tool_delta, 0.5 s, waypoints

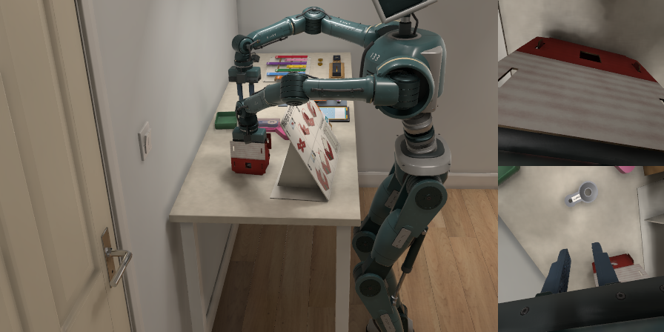R -51 839 2222, 2 100 0, 95 -1 -30, 30. L -41 996 2030, 3 99 10, -96 0 27, 8. Base. Camera 1871, -2 45 89, 100 5 0

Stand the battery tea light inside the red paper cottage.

R500500500 L500500499500500500518 B500500500
